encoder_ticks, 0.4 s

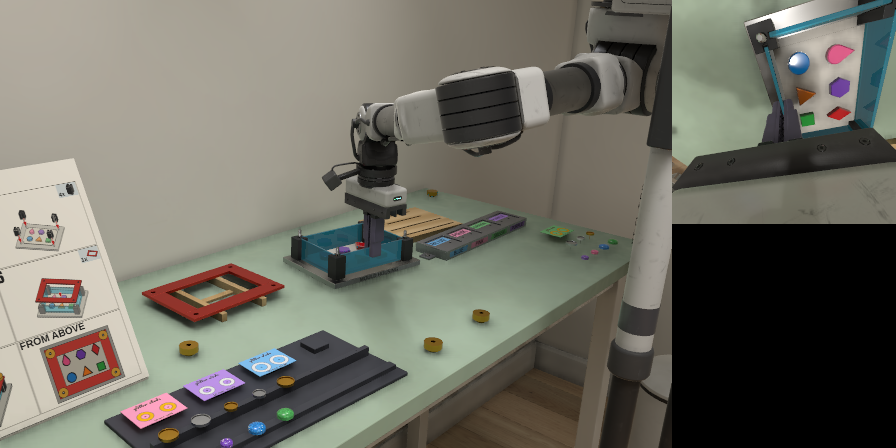R joints -90 89 106 126 100 77 62, 575 174 48, 0 0 -100, 99 -17 0, 3. Torso joints 689. Base. Camera -189 1127 499, 63 -71 -32, -74 -67 3
1026,3065,3255,3482,3188,2926,2759,3,689,0,0,2048

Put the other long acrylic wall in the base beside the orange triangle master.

1026,3065,3255,3482,3188,2926,2759,14,689,0,0,2048
